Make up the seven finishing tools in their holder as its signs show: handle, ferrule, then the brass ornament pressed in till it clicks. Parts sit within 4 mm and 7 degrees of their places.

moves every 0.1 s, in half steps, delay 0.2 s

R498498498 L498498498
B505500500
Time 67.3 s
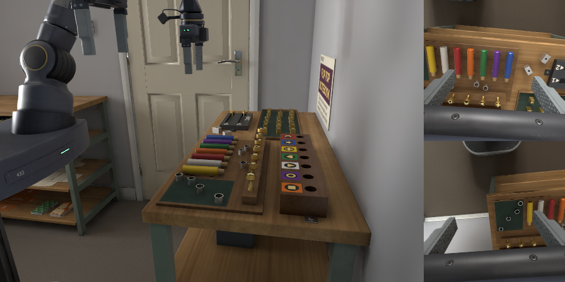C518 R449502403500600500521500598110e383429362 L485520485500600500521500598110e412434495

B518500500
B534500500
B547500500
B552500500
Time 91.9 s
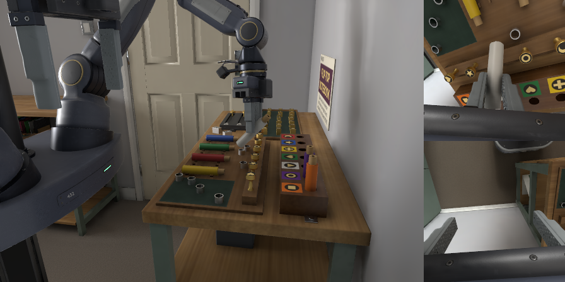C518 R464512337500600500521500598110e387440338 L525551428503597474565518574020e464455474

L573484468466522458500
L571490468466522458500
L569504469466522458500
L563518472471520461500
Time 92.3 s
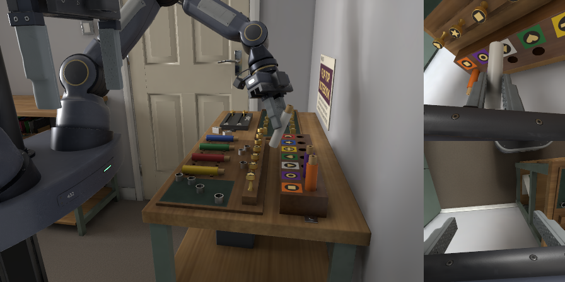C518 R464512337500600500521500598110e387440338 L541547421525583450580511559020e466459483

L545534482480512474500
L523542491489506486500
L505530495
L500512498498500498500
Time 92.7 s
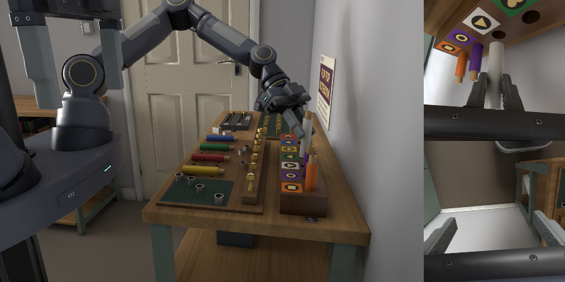C518 R464512337500600500521500598110e386440338 L553552417536566434588500548020e475475495

hold
hold
hold
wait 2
L496498499
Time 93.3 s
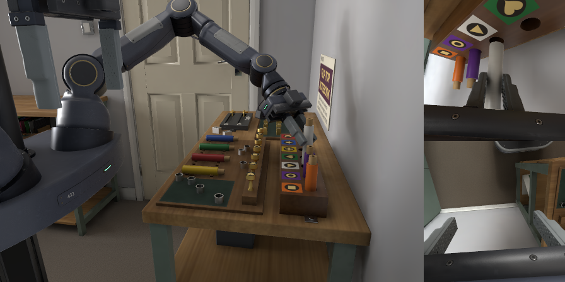C518 R464512337500600500521500598110e386440338 L554555416536564432588500547020e477480497

hold
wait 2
L500504498500502500500
L502510498
L502512498
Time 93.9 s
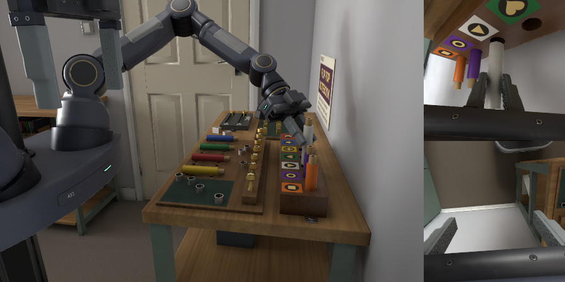C518 R464512337500600500521500598110e386440338 L553555416536564432588500547020e477479497

L500514500
L498522500
L498538500
L498552500
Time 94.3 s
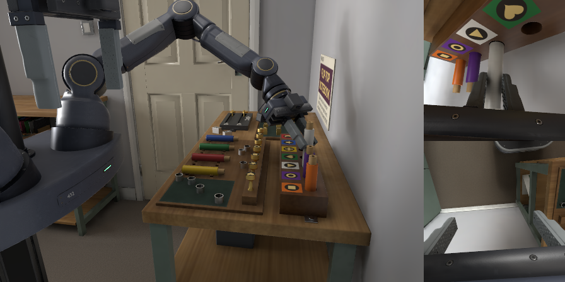C518 R464512337500600500521500598110e386440338 L554557416536564432589500546020e478482497

L500556498
L498524498
L498514498
hold
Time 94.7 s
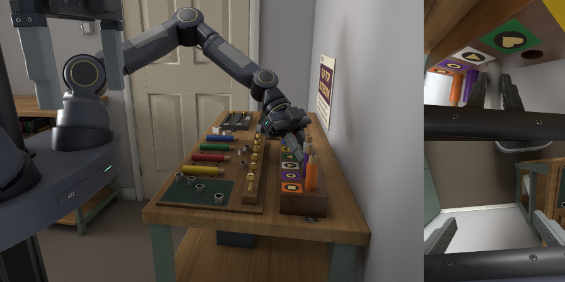C518 R464512337499600500521500598110e387440338 L554566416535564432589500546020e481487498

hold
hold
L498498500
hold
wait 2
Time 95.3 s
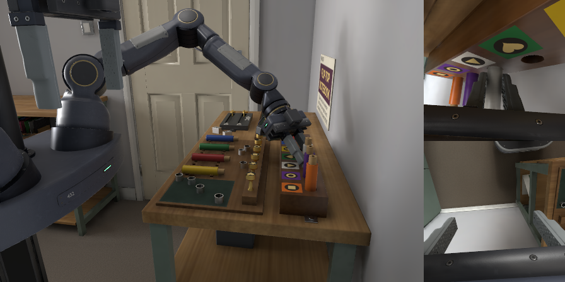C518 R464512337500600500521500598110e387440338 L554567416536564432588500547020e481488498

L498498500500500500512
hold
hold
hold
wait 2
